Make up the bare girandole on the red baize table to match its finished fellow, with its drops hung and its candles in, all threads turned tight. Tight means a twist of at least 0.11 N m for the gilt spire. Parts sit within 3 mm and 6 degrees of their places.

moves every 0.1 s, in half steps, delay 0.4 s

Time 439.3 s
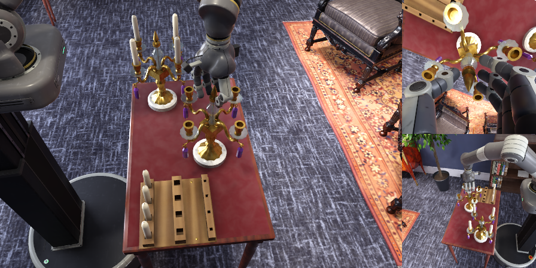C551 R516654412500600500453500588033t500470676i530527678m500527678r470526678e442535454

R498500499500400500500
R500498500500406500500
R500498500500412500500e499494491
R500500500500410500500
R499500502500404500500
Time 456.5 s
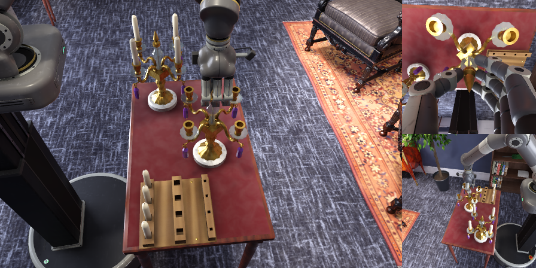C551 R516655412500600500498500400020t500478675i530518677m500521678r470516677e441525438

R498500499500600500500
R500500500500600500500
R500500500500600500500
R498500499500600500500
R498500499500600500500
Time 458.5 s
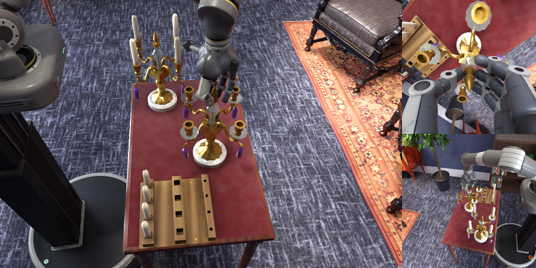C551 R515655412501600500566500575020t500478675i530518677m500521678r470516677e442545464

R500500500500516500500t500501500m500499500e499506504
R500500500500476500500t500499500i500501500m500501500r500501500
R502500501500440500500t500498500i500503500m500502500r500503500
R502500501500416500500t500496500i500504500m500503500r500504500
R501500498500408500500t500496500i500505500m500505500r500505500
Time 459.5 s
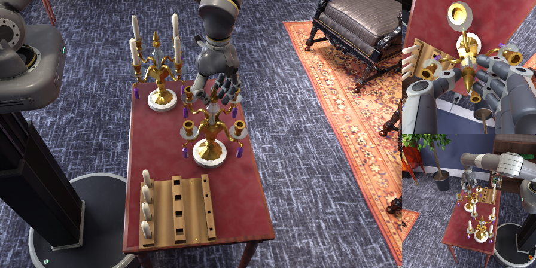C551 R516655412500600500579500561027t500474676i530522677m500524678r470520677e442548466

R500500500498402499500
R498500499498402499500
R498500499500402500500
R500500500500404500500
R501498498500402500500
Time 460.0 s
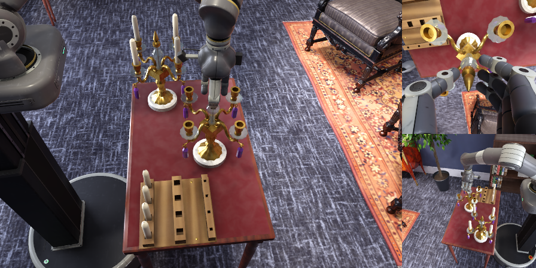C551 R516655412500600500497500600033t500470676i530527678m500527678r470527678e442541460

R500500500500402500500
R500500500500402500500
R500500500500402500500
R500498500500402500500
R500498500500402500500
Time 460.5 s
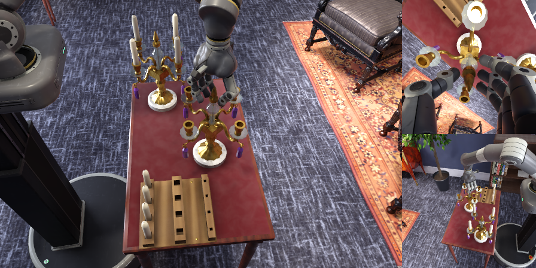C551 R516655412500600500417500556033t500470676i530527678m500527678r470527678e442537455

R500500500501402498500e499486485
R500500500501400498500
R500500500500400500500
R500500500500398500500
R500500500500398500500
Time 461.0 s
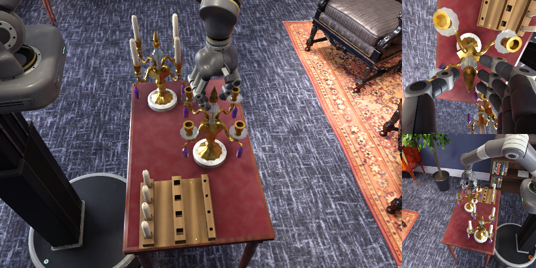C551 R516655412500600500406500465033t500470676i530527678m500527678r470527678e442532449

R498500499498398499500
R500498500498396499500
R498498499500398500500
R500500500500400500500t500504500i500497500m500496500r500497500
R499500497500416500500t500510500i500490500m500494500r500490500
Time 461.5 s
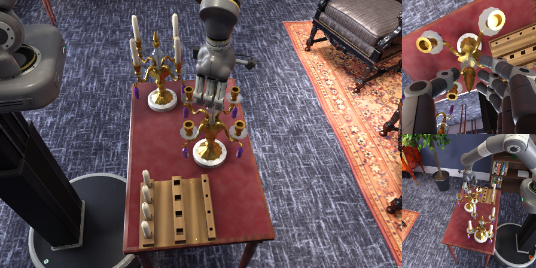C551 R516655412500600500477500403033t500470676i530527678m500527678r470527678e442528443

R500498500500438500500t500505500
R500500500500466500500t500505500i500495500m500494500r500495500
Rt500501500i500501500m500499500r500501500
R500500500t500504499i500500499m500498499r500500499
Rt500507497i500498499m500498498r500498499
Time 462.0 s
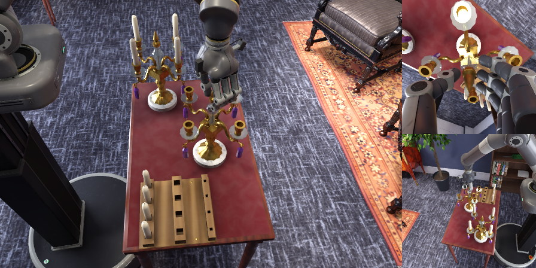C551 R516655412501600500565499424027t500473676i530524678m500524678r470524678e441524435

R500500500500506500500
R500500500500540500500t500506498m500496499
R501498498500582500500
R501498498500602500500
R501500498500604500500
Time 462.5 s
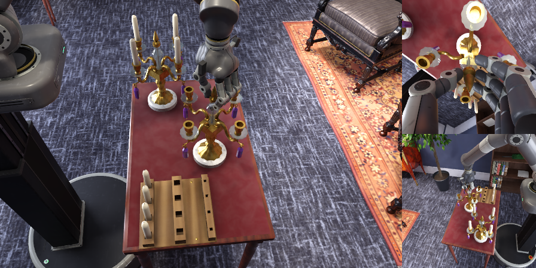C551 R515655412501600500575499434021t500478676i530518677m500522678r470519677e441524434

R501500498500604500500
R501500498500604500500
R500500500500602500500
R500500500500600500500
R498500499500600500500
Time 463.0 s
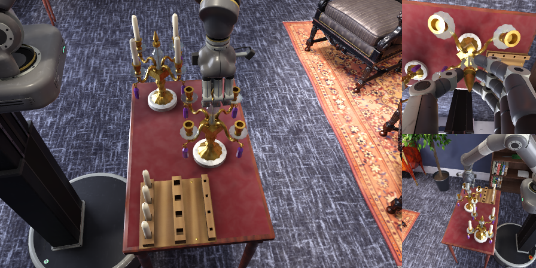C551 R516655412500600500514500401020t500478676i530517677m500522678r470517677e442526440

R498500499501600498500
R498500499501600498500
R498500499502598501500
R500500500502598501500
R500500500500600500500
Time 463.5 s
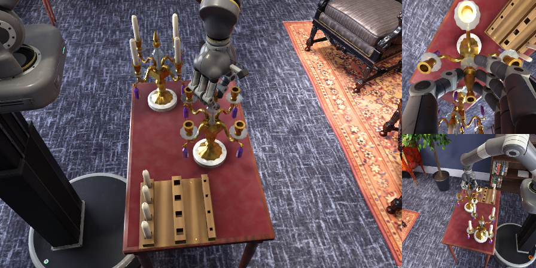C551 R516655412500600500419500442020t500478676i530517677m500522678r470517677e442531448

R498500499500600500500e499522527
R499500502500598500500e502528532
R499500502500598500500
R499500502500596500500
R500500500502596501500
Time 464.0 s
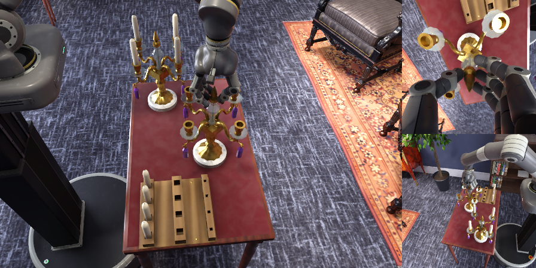C551 R516655412501600500406501534020t500478676i530517677m500522678r470517677e442535454

R500500500502594501500
R499500502500594500500
R499500502500594500500
R499500502500594500500
R499500502500582500500
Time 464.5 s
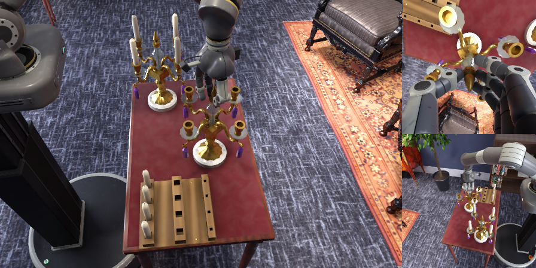C551 R516655412500600500471500596020t500478676i530517677m500522678r470517677e442540460

R499500502500562500500m500495498
R497500503502536501500
R499500504502514501500e501506504
hold
hold
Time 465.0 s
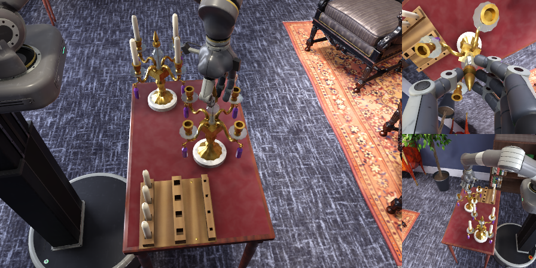C551 R516655411501600499552500585021t500478676i530517677m500522678r470517677e442543462

hold
Ri500499500r500499500
Rt500510497i500497499m500492498r500497499
Rt500516494i500494498m500490497r500494498
R502500501500514500500
R502500501500538500500i500496499m500489496r500496499
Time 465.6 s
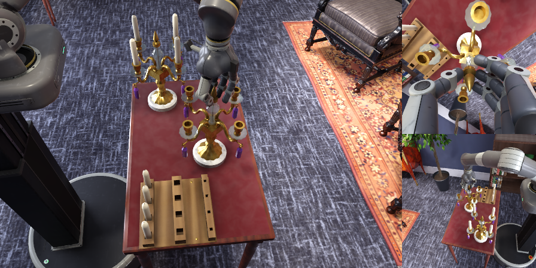C551 R516655412500600500562500579021t500478676i530517677m500522678r470517677e442544463

R504500501500550500500m500488497
R504500501500552500500i500498500m500487496
R502500501500548500500r500499500
R501502503500540500500
R501502503500526500500m500486496r500499500
R502500505t500513495
